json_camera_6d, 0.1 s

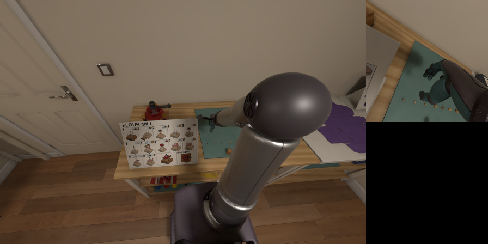R 178 32 768, 0 65 76, 13 -75 64, 38, tips 14 20 125, 23 73 126, 6 73 125, -10 40 66, -21 39 59. Base. Camera 758, 0 -65 -76
{"arm": {"position": [0.178, 0.032, 0.768], "rotation": [-0.992, -0.098, 0.083, 0.129, -0.753, 0.645], "gripper": 0.038, "thumb": [0.014, 0.020, 0.125], "index": [0.023, 0.073, 0.126], "middle": [0.006, 0.073, 0.125], "ring": [-0.010, 0.040, 0.066], "little": [-0.021, 0.039, 0.059]}, "base": [0.000, 0.000, 0.000]}

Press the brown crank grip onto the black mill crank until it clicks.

{"arm": {"position": [0.218, 0.068, 0.764], "rotation": [-0.991, -0.100, 0.091, 0.135, -0.753, 0.645], "gripper": 0.038, "thumb": [0.015, 0.020, 0.125], "index": [0.023, 0.073, 0.126], "middle": [0.006, 0.074, 0.126], "ring": [-0.010, 0.040, 0.066], "little": [-0.021, 0.039, 0.059]}, "base": [0.000, 0.000, 0.000]}
